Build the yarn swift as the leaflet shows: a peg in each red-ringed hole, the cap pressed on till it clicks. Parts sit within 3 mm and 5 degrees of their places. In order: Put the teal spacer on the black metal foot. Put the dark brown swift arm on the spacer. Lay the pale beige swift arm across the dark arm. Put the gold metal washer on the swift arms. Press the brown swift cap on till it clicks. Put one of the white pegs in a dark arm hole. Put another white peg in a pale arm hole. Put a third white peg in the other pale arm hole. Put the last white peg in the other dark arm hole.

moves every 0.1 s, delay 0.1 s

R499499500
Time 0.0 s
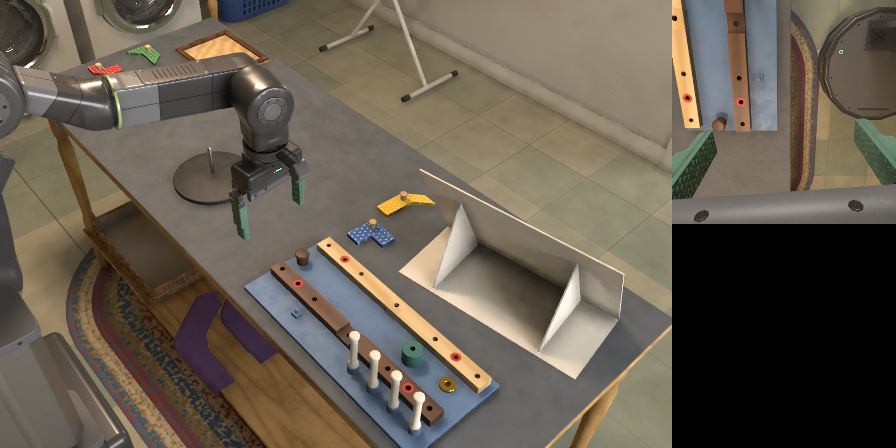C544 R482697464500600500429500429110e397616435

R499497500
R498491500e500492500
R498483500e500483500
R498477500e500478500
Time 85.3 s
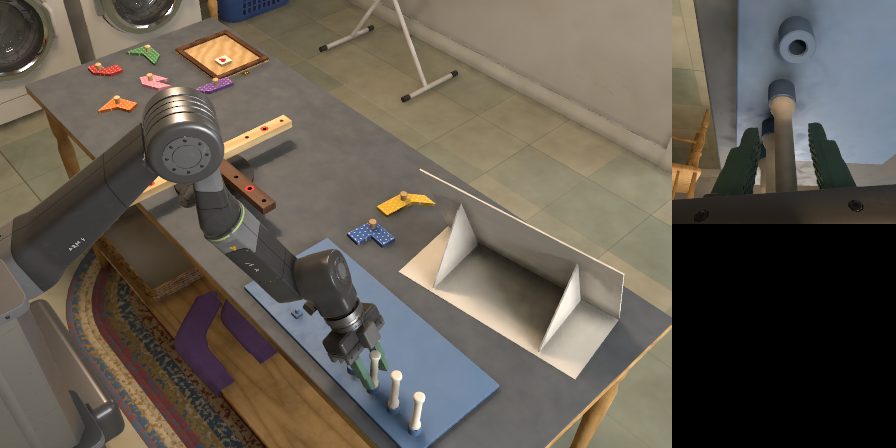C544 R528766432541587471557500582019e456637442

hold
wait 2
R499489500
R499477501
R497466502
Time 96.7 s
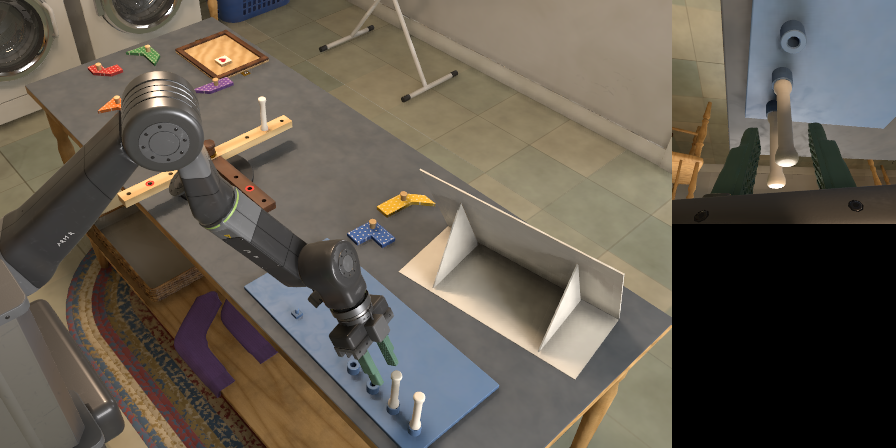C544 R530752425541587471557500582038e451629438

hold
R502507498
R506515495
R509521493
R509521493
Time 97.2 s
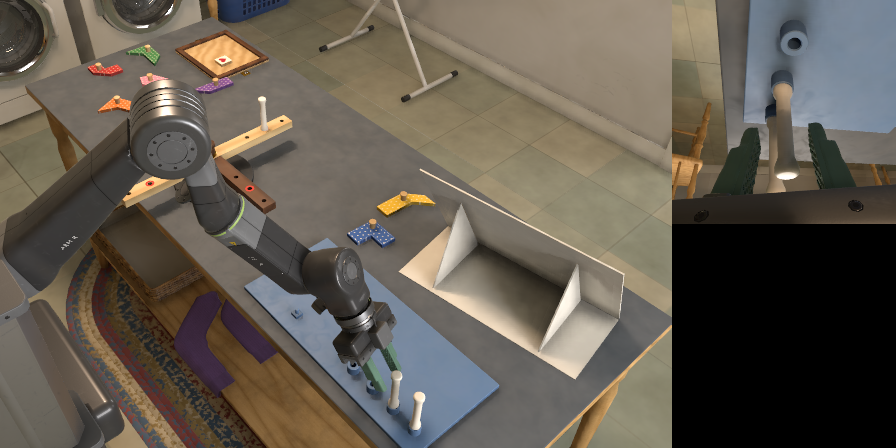C544 R533758423541587471557500582038e455634437

R508520494
R506516494
R503508496
R500502499
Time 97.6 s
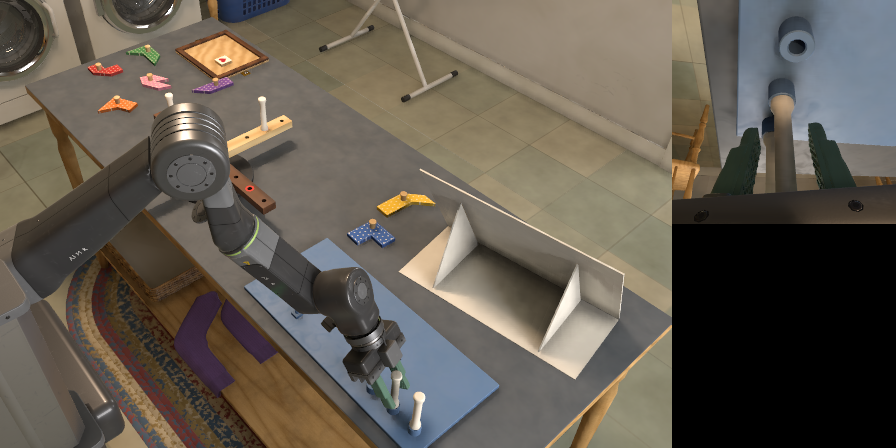C544 R536765421541587471557500582038e459640436

hold
R499499501500500500462
hold
hold
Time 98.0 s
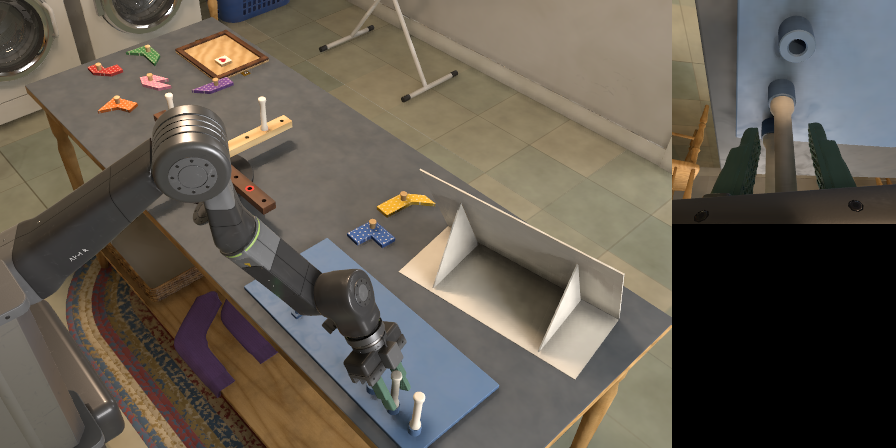C544 R536765421540587471557500582038e459640436

hold
hold
hold
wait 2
R498489500
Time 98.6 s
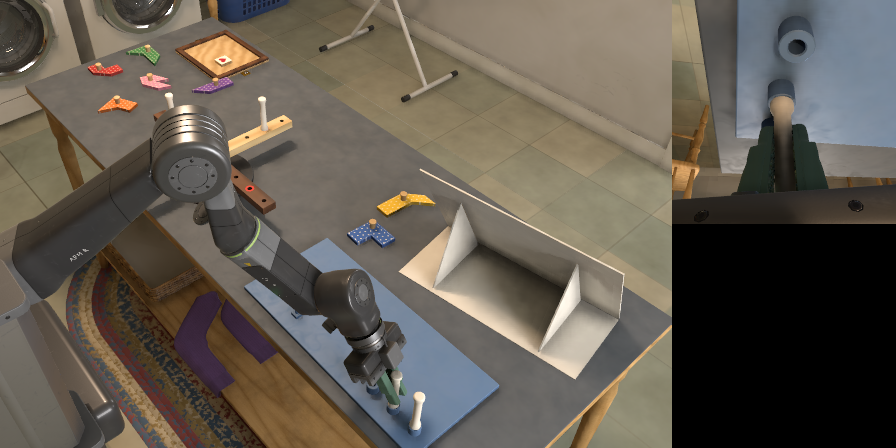C544 R536765421540587471557500582013e459640436

R498478500
R497466501
R495459503
R490453508
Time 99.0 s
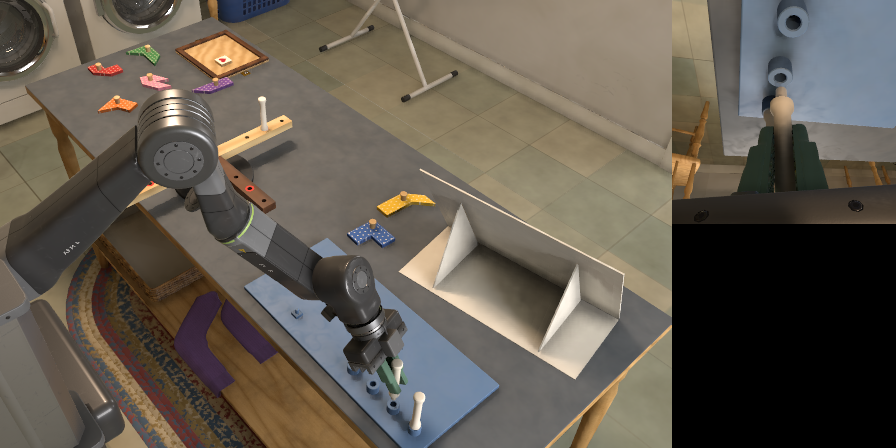C544 R536752422541587472557500582013e453631436

R484452515
R475459524
R468470530
R463482535
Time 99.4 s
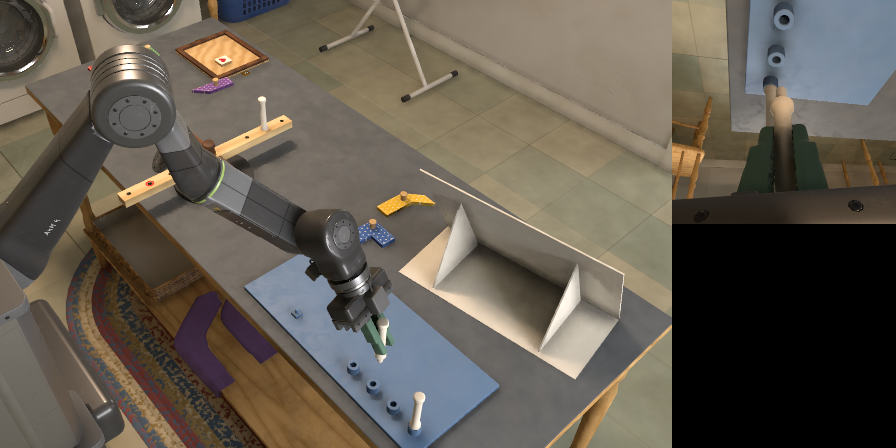C544 R526735431541587472557500582013e440617441

R461492538
R460499539
R459502539
R459503539
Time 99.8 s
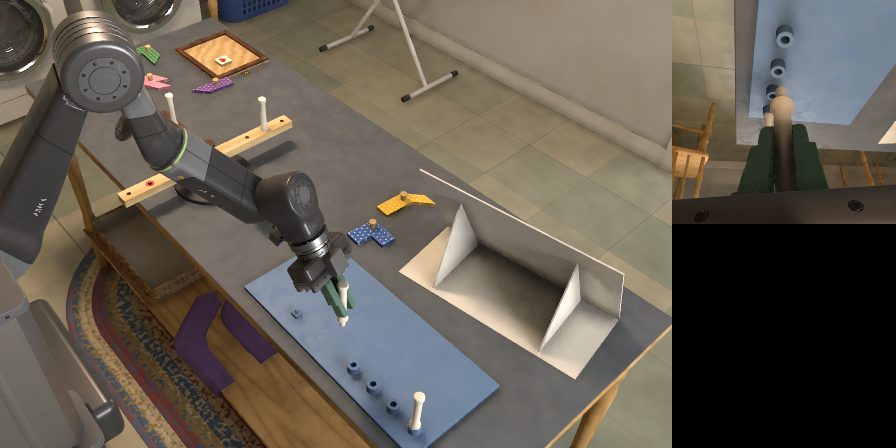C544 R509733448541587471557500582013e430612449

R459503539
R459503539
R459503539
R460503539
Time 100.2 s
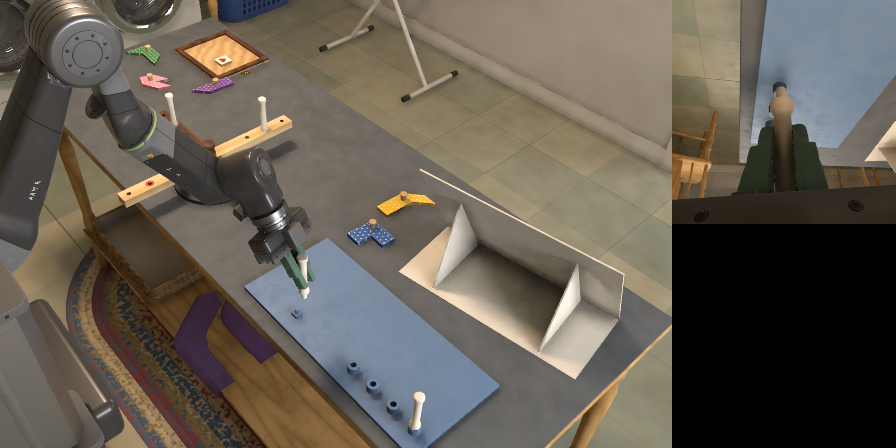C544 R491735465541587471557500582013e421609459

R460503540
R459503539
R459503539
R460503539
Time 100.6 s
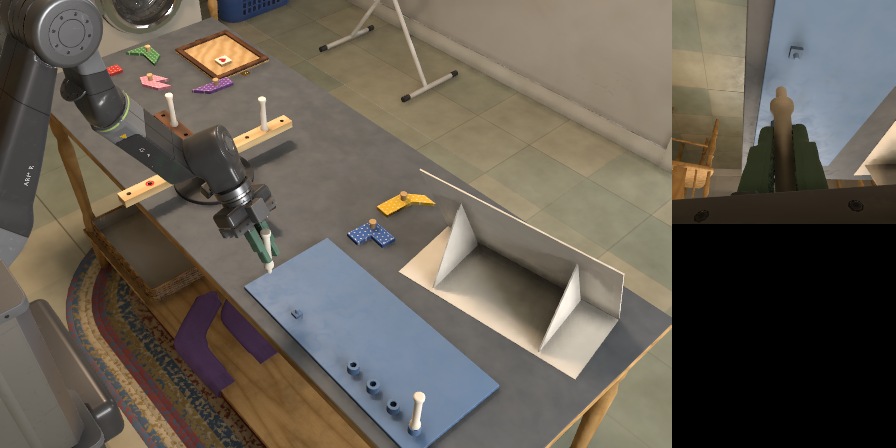C544 R474736482541587471557500582013e410609469

R460503539
R460503539
R460503539
R460503538
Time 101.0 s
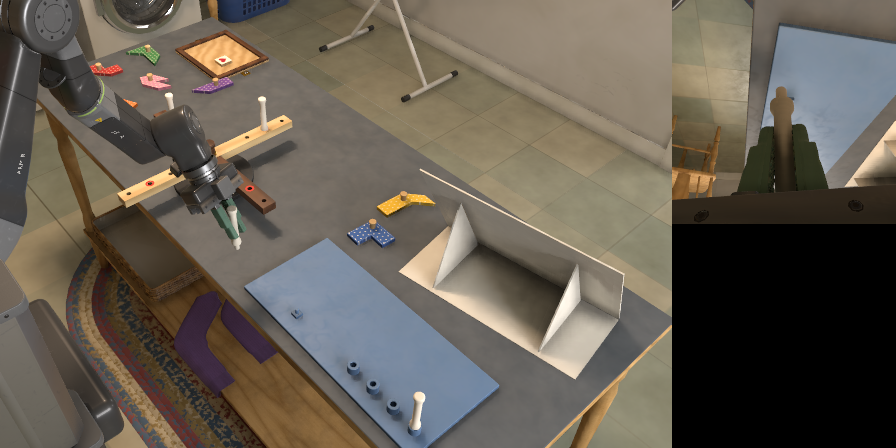C544 R457738500541587471557500582013e399611479

R460503538
R460502539
R460502539
R460503538
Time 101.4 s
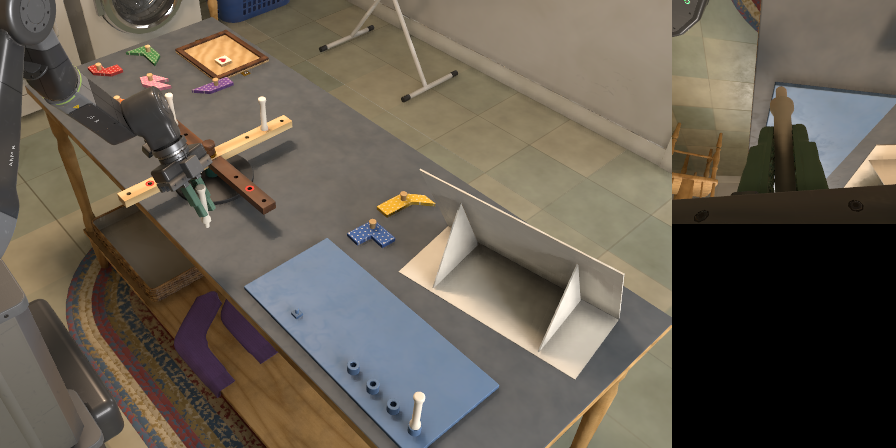C544 R439739517541587471557500582013e388614488

R461503538
R461503538
R461503538
R460503538
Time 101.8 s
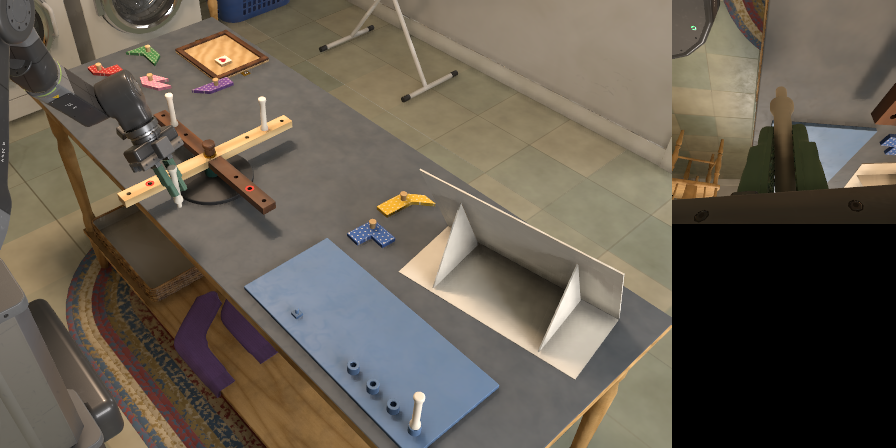C544 R422740534541587471557500582013e377619496

R460502538
R461502538
R462503537
R468502531
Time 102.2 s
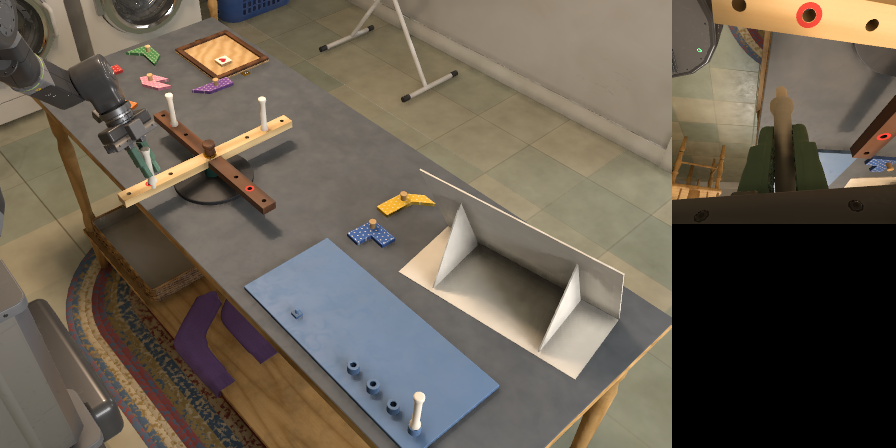C544 R404742551541587471557500582013e366627503

R476501523
R487500511
hold
hold
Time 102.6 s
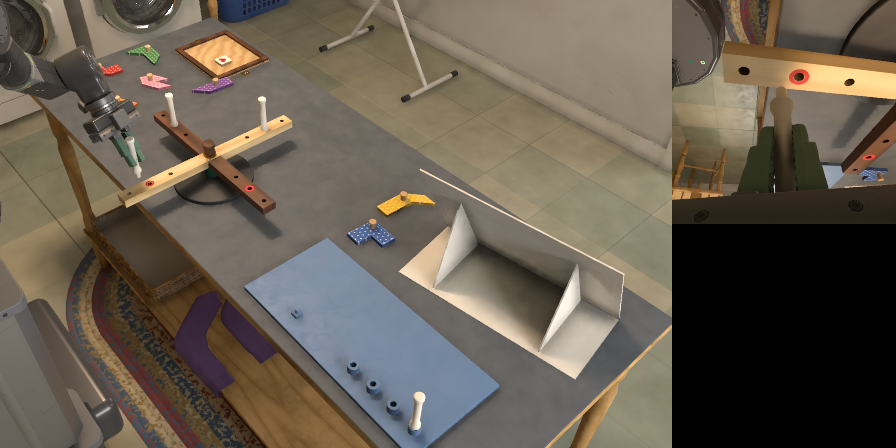C544 R398742557541587471557500582013e362631506

hold
R500499499
hold
hold
R501499498
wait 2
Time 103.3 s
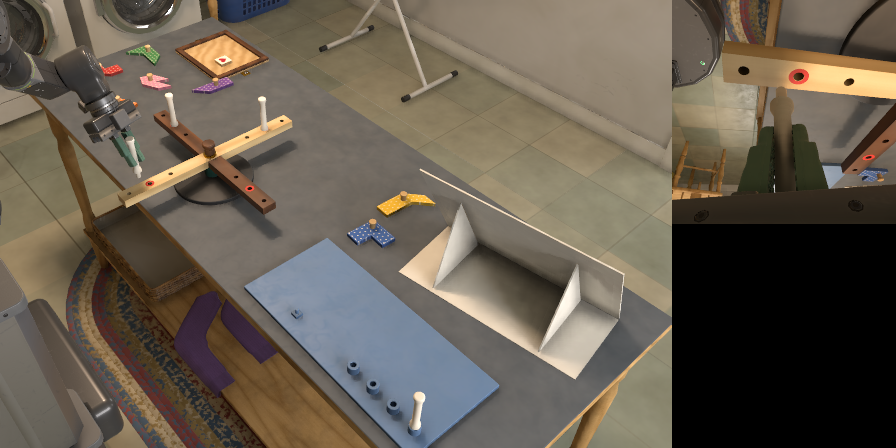C544 R398742557541587471557500582013e363631506

hold
R508503503
R514508507
R512513505
